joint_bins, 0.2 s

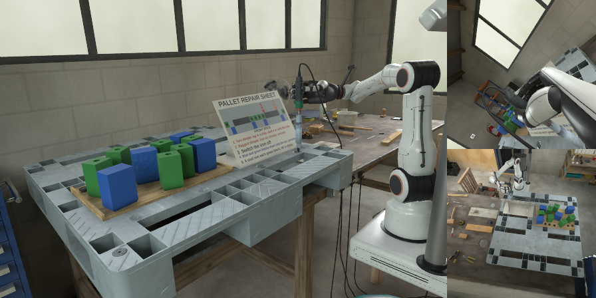R joints 40 1 107 55 115 -57, 535 -31 1266, 0 100 4, 100 0 6, 26, tips 22 45 176, 29 93 177, 6 92 177, -18 91 173, -40 93 155. Torso joints 373. Base. Camera -223 1093 1396, 72 -63 -28, -67 -74 -6

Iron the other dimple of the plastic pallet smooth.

128 128 128 128 128 128 20 128 128 128 128 128 128 128 128 128 128 128 128 128 128 128 128 128 128 128
